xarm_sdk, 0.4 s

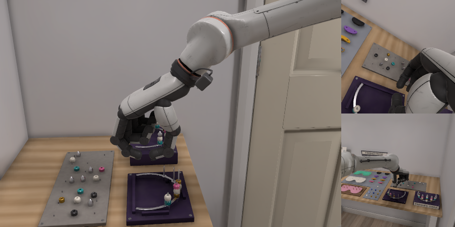R 543 -267 87, -1 0 -100, 88 -47 -1, 3, tips 24 49 155, 25 85 157, 9 61 105, -14 58 93, -30 56 85. Base. Camera 737 351 440, -35 -87 -36, -93 37 1
arm.set_servo_cartesian([543.0, -267.5, 86.8, -179.6, 0.3, 62.0])
arm.set_gripper_position(19)
arm.move_thumb(24.2, 48.7, 155.1)
arm.move_index(25.4, 84.7, 156.9)
arm.move_middle(8.8, 61.4, 104.9)
arm.move_ring(-14.2, 57.8, 93.2)
arm.move_little(-30.0, 55.7, 84.9)
base.move(0.0, 0.0, 0.0)

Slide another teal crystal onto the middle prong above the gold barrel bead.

arm.set_servo_cartesian([632.9, -303.2, 63.6, -180.1, 0.1, 74.3])
arm.set_gripper_position(17)
arm.move_thumb(24.3, 48.8, 155.1)
arm.move_index(25.5, 83.7, 157.0)
arm.move_middle(8.8, 61.4, 104.6)
arm.move_ring(-14.3, 57.7, 93.6)
arm.move_little(-29.5, 55.8, 85.1)
base.move(0.1, 0.0, 0.0)
